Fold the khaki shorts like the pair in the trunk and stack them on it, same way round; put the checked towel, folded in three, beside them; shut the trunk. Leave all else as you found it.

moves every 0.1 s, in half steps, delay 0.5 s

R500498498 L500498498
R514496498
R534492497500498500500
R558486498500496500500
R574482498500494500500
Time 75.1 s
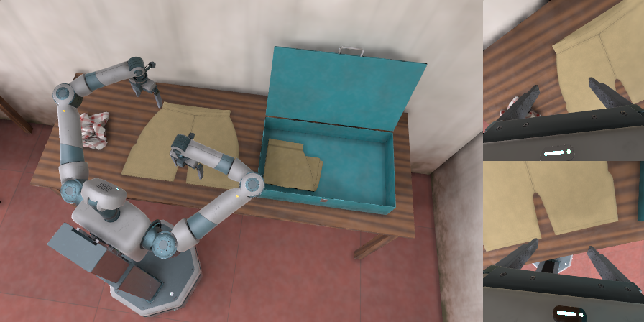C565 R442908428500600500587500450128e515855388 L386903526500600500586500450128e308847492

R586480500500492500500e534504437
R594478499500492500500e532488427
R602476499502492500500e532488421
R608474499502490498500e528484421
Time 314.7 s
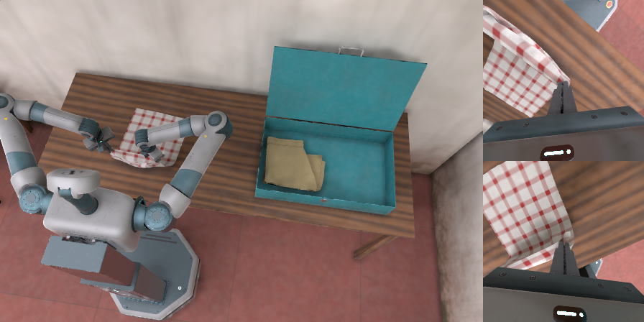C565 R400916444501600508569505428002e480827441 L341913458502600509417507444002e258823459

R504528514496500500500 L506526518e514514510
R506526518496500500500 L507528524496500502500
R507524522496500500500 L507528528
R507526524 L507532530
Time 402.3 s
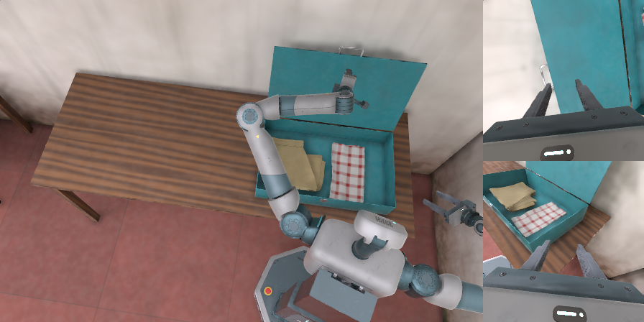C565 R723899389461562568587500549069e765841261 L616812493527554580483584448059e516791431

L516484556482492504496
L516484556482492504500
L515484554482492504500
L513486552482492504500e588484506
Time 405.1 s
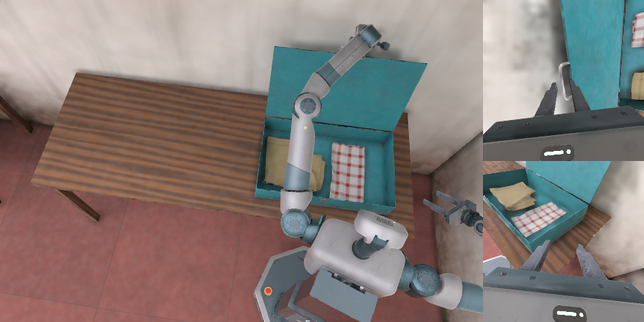C565 R723899389461562568587500550069e765841261 L627812531508583555487556418033e564788438

hold
hold
L496500498500500500495
hold
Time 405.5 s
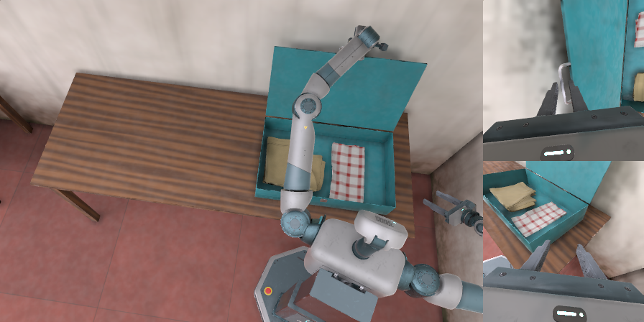C565 R723899389461562568587500550069e765841261 L627815533509583555487556418028e565790439

hold
hold
L496498498500500500495
hold
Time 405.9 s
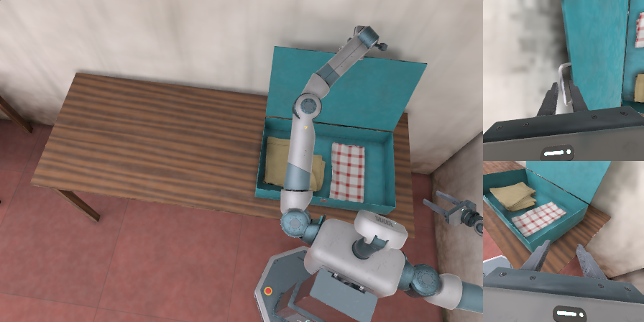C565 R723899389461562568587500550069e765841261 L627816534509583555487556418026e565791439

L496498498500500500495
hold
hold
hold
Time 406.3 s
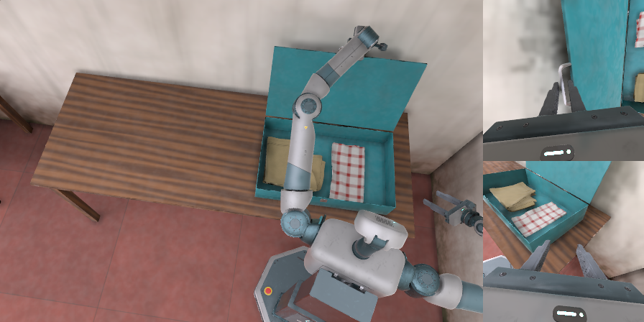C565 R723899389461562568587500550069e765841261 L627816534509583555487556418018e565791439

hold
hold
hold
L496498496
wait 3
L494496490
L493494480502500500500
L491492470e472488495
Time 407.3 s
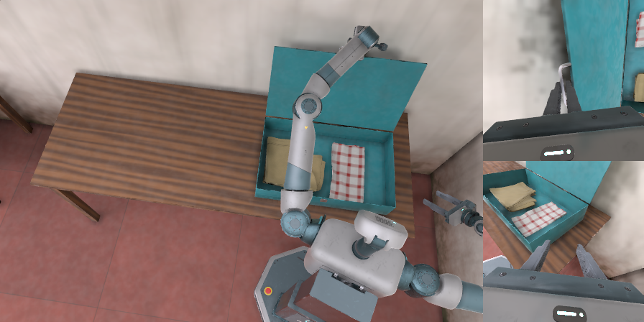C565 R723899389461562568587500550069e765841261 L627816534508583555487556418013e565791439

L489490464
L489490458
L489490456502500498500
L489492456
L487492454
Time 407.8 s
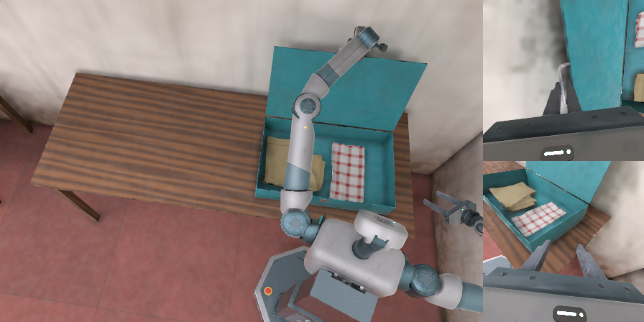C565 R723899389461562568587500550069e765841261 L627816532508583556487556418013e562790439

L487492450502500500500
L487492448
L487494446
L486494444500500500500
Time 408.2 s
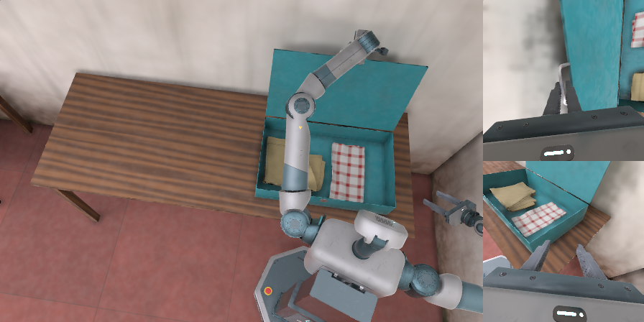C565 R723899389461562568587500550069e765841261 L626814526509582557487558419013e555787438

L486496442502500498500e466490491
L486496440e466488489
L486496438502500498500
L486498438502500500500
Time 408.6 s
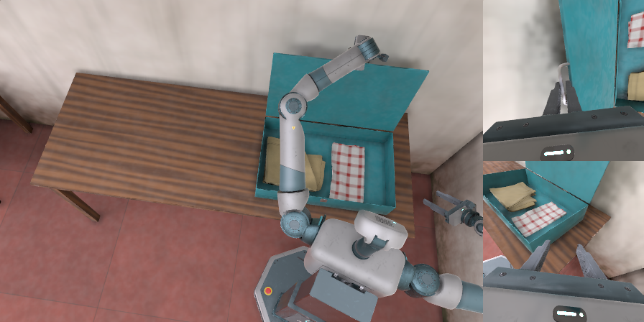C565 R723899389461562568587500550069e765841261 L625813518509581558487559420013e548786437

L486500438502500500500
L486500438502500500500
L486502436
L486502436502500500500
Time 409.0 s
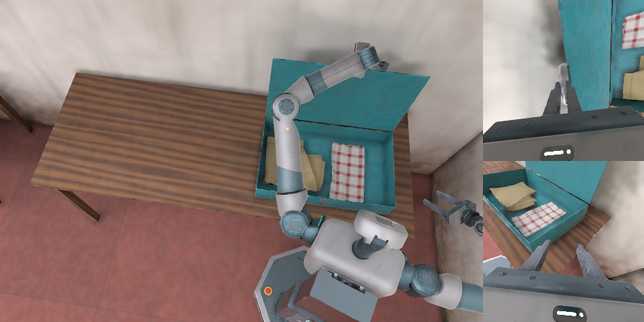C565 R723899389461562568587500550069e765842261 L623812509509580560488560421013e542784435

L486504436502500500500
L486504436504500498500e474492489
L486506436e476490489
L484508436
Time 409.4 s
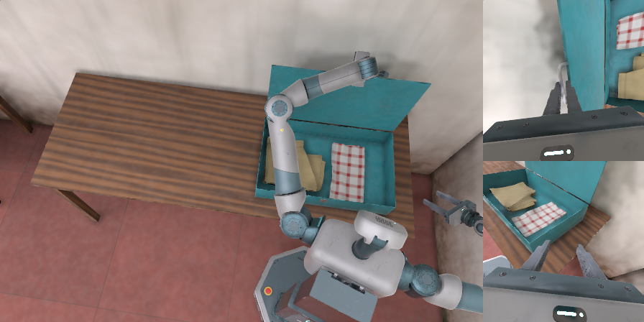C565 R723899389461562568587500550069e765842261 L622812499509579561488562422013e536783433

L486510438502500500500
L486512438
L486512440502500500500
L486514440502500500500
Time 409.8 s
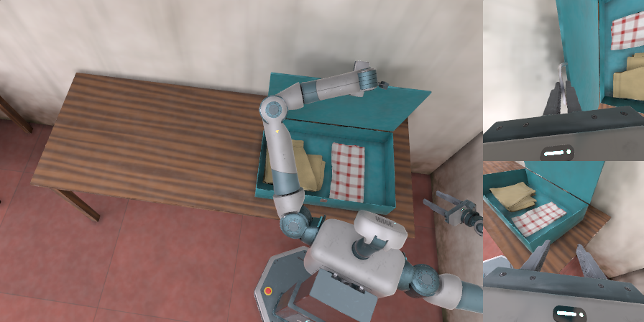C565 R723899389461562568587500550069e765842261 L620813488510577563488563424013e531782431

L488514444502500500500
L488514444502500500500
L489516448e490492490
L489516448502500498500
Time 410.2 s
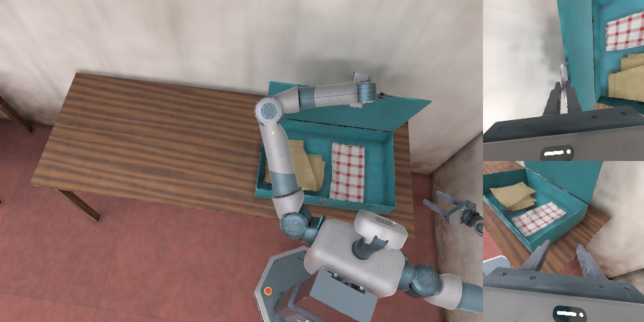C565 R723899389461562568587500550069e765841261 L618815478510576564488565425013e528781430

L489516452
L489516454502500500500
L491514458502500500500
L491514460502500500500
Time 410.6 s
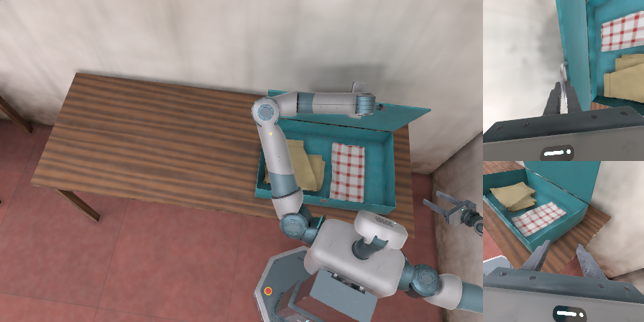C565 R723899389461562568587500550069e765841261 L617817469510575565488566426013e526780429

L491514462
L491514464502500500500
L491512468
L491512472
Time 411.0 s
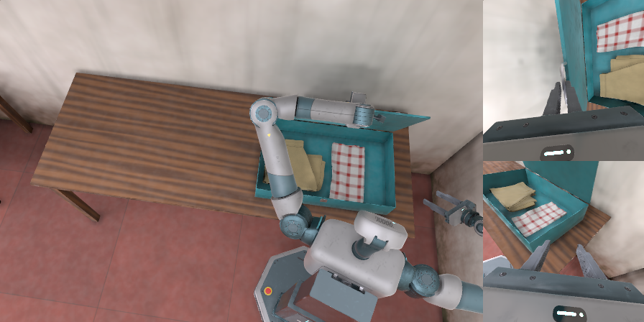C565 R723899389461562568587500550069e765842261 L616820461510574566489567427013e525779427

L493506480
hold
hold
hold
